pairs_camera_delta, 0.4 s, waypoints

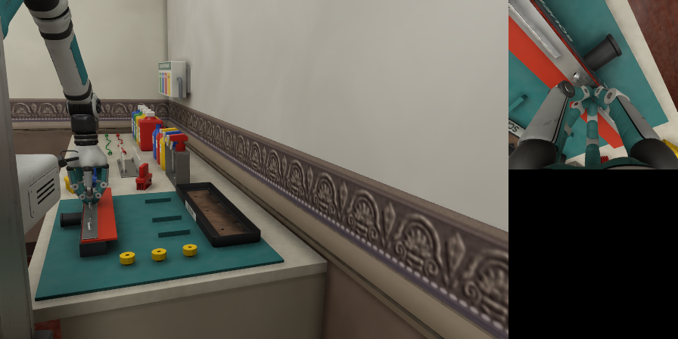R -450 80 1090, 0 99 17, -35 -16 92, 8, tips 0 -14 145, 7 -3 147, 7 7 144, -8 8 144, -8 -3 147. Camera 411, 3 -97 -23

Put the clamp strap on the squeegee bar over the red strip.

position x=+0 y=+0 z=+0 rotation rx=-0.2 ry=+0.0 rz=-0.1 grip=+3 thumb thumb_x=+0 thumb_y=-2 thumb_z=-1 index index_x=+3 index_y=+0 index_z=+0 middle middle_x=+2 middle_y=+2 middle_z=+0 ring ring_x=-2 ring_y=+2 ring_z=+0 little little_x=-2 little_y=-1 little_z=+0
